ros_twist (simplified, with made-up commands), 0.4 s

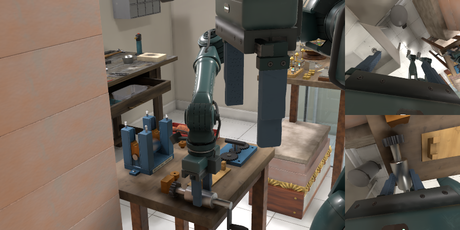R 423 -86 25, 0 0 -100, -63 -78 0, 40. L 455 382 414, 0 0 -100, 0 -100 0, 110. Base. Camera 577 769 561, -10 -93 -35, -99 12 -4

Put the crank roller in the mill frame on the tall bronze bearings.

right_twist: {linear: {x: 0.034, y: -0.073, z: 0.174}, angular: {x: 0.00, y: 0.00, z: -0.40}}
right_gripper: {position: 0.000}
left_twist: {linear: {x: 0.000, y: 0.000, z: 0.000}, angular: {x: 0.00, y: 0.00, z: 0.00}}
left_gripper: {position: 0.110}
cmd_vel: {linear: {x: 0.000, y: 0.000}, angular: {z: 0.000}}
